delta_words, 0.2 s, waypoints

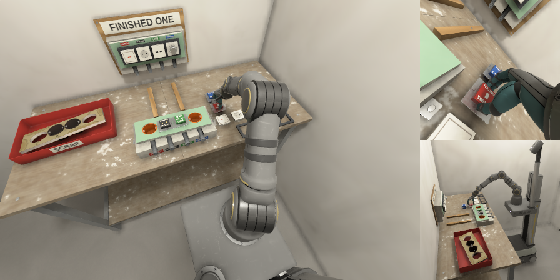R 41 602 643, 0 100 0, -34 0 94, 38, tips 13 14 104, 19 65 105, 6 65 105. Base. Camera 642, 0 82 57, 100 0 0

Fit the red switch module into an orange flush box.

R cw 1 close 15t503536487i498480495m499481494
